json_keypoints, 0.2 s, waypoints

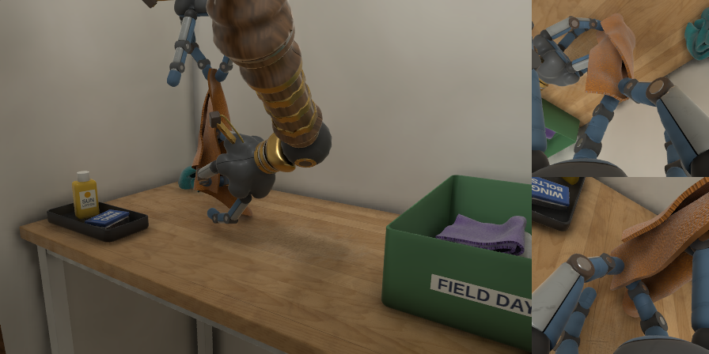R 525 80 103, 23 88 -41, 92 -33 -20, 1, tips 0 -7 176, 59 0 179, 0 13 180, -65 0 179. L 558 89 324, 12 0 -99, -5 100 -1, 2, tips 0 10 179, 129 0 171, 1 -12 181, -116 0 177. Base. Camera -181 -481 339, 83 50 -25, 52 -86 0
{"right": {"points": [497.5, -25.8, 152.2, 515.8, 83.8, 105.6, 534.9, 76.8, 101.4], "thumb": [0.0, -6.9, 176.4], "index": [59.3, 0.2, 178.8], "middle": [-0.1, 13.4, 179.7], "ring": [-64.7, 0.1, 179.0]}, "left": {"points": [544.2, 88.9, 443.4, 557.9, 100.1, 324.2, 559.0, 77.7, 324.3], "thumb": [0.0, 9.9, 179.2], "index": [128.9, 0.1, 171.2], "middle": [0.6, -12.1, 180.6], "ring": [-115.9, 0.2, 176.8]}, "base": [0.0, 0.0, 0.000]}

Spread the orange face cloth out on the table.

{"right": {"points": [498.4, -42.6, 158.2, 515.9, 63.8, 104.7, 534.3, 57.0, 101.0], "thumb": [0.0, -2.3, 173.9], "index": [58.6, 0.2, 178.7], "middle": [0.0, 6.3, 176.6], "ring": [-64.4, 0.1, 178.9]}, "left": {"points": [544.4, 86.0, 439.6, 558.0, 95.9, 320.4, 560.2, 76.0, 320.7], "thumb": [0.0, 2.1, 175.0], "index": [129.2, 0.2, 170.6], "middle": [0.4, 1.6, 172.5], "ring": [-115.5, 0.2, 176.9]}, "base": [0.0, 0.2, 0.000]}
